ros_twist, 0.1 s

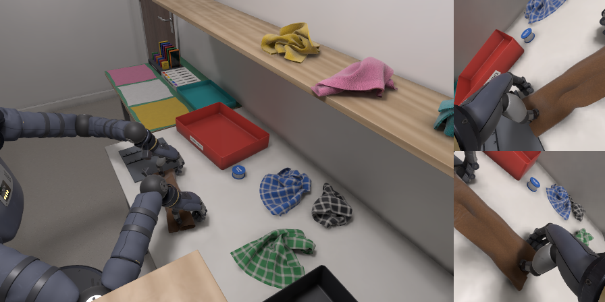R 579 -145 816, -5 -1 -100, 98 16 -6, 39, tips 15 20 124, 21 73 125, 4 74 125, -12 74 122, -28 77 110. L 587 84 819, -5 0 -100, -100 4 5, 40, tips 15 -20 125, 24 -74 126, 6 -74 125, -9 -40 66, -21 -39 59. Base. Camera 429 -760 1588, 33 71 -62, 91 -42 1

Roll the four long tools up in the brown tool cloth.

right_twist: {linear: {x: 0.000, y: 0.000, z: 0.000}, angular: {x: 0.00, y: 0.00, z: 0.00}}
right_gripper: {position: 0.039}
right_thumb: {thumb_x: 0.000, thumb_y: 0.000, thumb_z: 0.000}
right_index: {index_x: 0.000, index_y: 0.000, index_z: 0.000}
right_middle: {middle_x: 0.000, middle_y: 0.000, middle_z: 0.000}
right_ring: {ring_x: 0.000, ring_y: 0.000, ring_z: 0.000}
right_little: {little_x: 0.000, little_y: 0.000, little_z: 0.000}
left_twist: {linear: {x: 0.000, y: 0.000, z: 0.000}, angular: {x: 0.00, y: 0.00, z: 0.00}}
left_gripper: {position: 0.039}
left_thumb: {thumb_x: 0.000, thumb_y: 0.000, thumb_z: 0.000}
left_index: {index_x: 0.000, index_y: 0.000, index_z: 0.000}
left_middle: {middle_x: 0.000, middle_y: 0.000, middle_z: 0.000}
left_ring: {ring_x: 0.000, ring_y: 0.000, ring_z: 0.000}
left_little: {little_x: 0.000, little_y: 0.000, little_z: 0.000}
cmd_vel: {linear: {x: 0.000, y: 0.000}, angular: {z: 0.00}}
